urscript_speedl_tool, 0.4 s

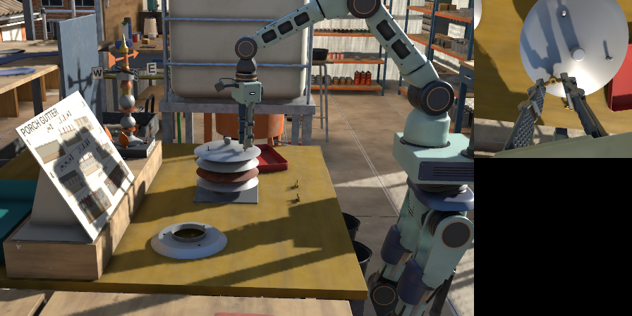R 30 477 1645, 0 100 0, -37 0 93, 33. Base. Camera 1548, 0 31 95, 100 -1 0

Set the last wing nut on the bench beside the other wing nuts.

speedl(in_tool([-0.011, -0.003, -0.049, 0.00, 0.00, 0.00]), a=5)
rq_move(215)
set_base([0.000, 0.000, 0.000])
